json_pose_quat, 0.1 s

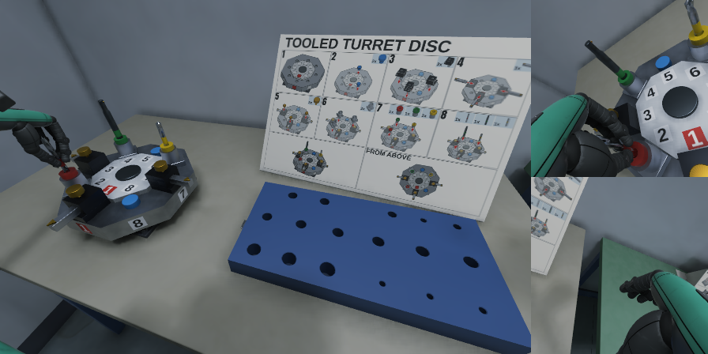R 372 -401 306, 0 1 -100, 90 -43 0, 96, tips 15 -12 123, 21 106 124, 4 106 125, -13 107 122, -28 104 102. L 394 579 128, 1 5 -100, -97 -24 -2, 2, tips 16 -37 124, 24 -53 125, 6 -55 125, -10 -42 59, -22 -40 54. Base. Head 17 32. Camera 152 27 388, 72 25 -64, 29 -96 -4
{"right": {"position": [0.372, -0.401, 0.306], "rotation": [0.003, -0.844, -0.536, -0.001], "gripper": 0.096, "thumb": [0.015, -0.012, 0.123], "index": [0.021, 0.106, 0.124], "middle": [0.004, 0.106, 0.125], "ring": [-0.013, 0.107, 0.122], "little": [-0.028, 0.104, 0.102]}, "left": {"position": [0.394, 0.579, 0.128], "rotation": [0.021, -0.788, 0.615, 0.013], "gripper": 0.002, "thumb": [0.016, -0.037, 0.124], "index": [0.024, -0.053, 0.125], "middle": [0.006, -0.055, 0.125], "ring": [-0.010, -0.042, 0.059], "little": [-0.022, -0.040, 0.054]}, "base": [0.000, 0.000, 0.000], "head": [0.300, 0.555]}

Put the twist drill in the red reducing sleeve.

{"left": {"position": [0.395, 0.578, 0.122], "gripper": 0.000, "thumb": [0.015, -0.041, 0.123], "index": [0.024, -0.052, 0.124], "middle": [0.007, -0.052, 0.123], "ring": [-0.010, -0.041, 0.060]}}
